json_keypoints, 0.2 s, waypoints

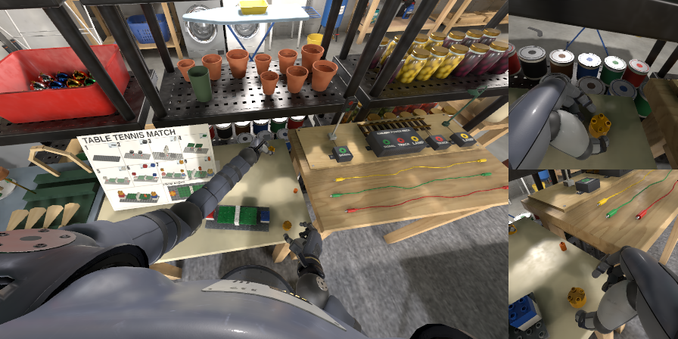R 329 -82 812, 47 49 -73, 72 -69 0, 36, tips 15 11 124, 15 82 125, 6 44 74, -10 40 66, -22 39 59. L 700 70 785, 42 -59 -69, -81 -58 0, 25, tips 15 -19 125, 15 -74 126, 6 -44 75, -10 -40 66, -22 -39 60. Camera 120 15 1455, 55 12 -83, 22 -98 0
{"right": {"points": [272.9, -140.8, 900.3, 308.6, -62.2, 812.4, 349.3, -101.0, 812.2], "thumb": [15.3, 11.4, 124.0], "index": [14.7, 81.9, 125.2], "middle": [6.4, 43.5, 74.3], "ring": [-9.6, 40.0, 66.1], "little": [-21.5, 39.4, 59.2]}, "left": {"points": [650.2, 141.2, 868.0, 681.9, 57.2, 785.2, 718.6, 83.4, 785.0], "thumb": [14.9, -18.8, 124.7], "index": [15.2, -73.8, 125.5], "middle": [6.2, -43.9, 74.6], "ring": [-9.8, -40.2, 66.2], "little": [-21.5, -39.2, 59.6]}}

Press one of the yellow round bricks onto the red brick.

{"right": {"points": [272.6, -140.6, 900.3, 308.3, -62.0, 812.4, 348.9, -100.7, 812.2], "thumb": [15.6, 11.8, 124.0], "index": [14.7, 81.5, 125.2], "middle": [5.7, 43.2, 74.2], "ring": [-9.6, 40.0, 65.9], "little": [-21.6, 39.6, 59.1]}, "left": {"points": [653.1, 136.1, 862.5, 687.3, 54.1, 779.6, 719.1, 76.7, 779.4], "thumb": [14.9, -23.3, 124.7], "index": [15.2, -68.8, 125.5], "middle": [6.2, -44.1, 74.2], "ring": [-9.8, -40.2, 66.4], "little": [-20.9, -39.2, 59.5]}}
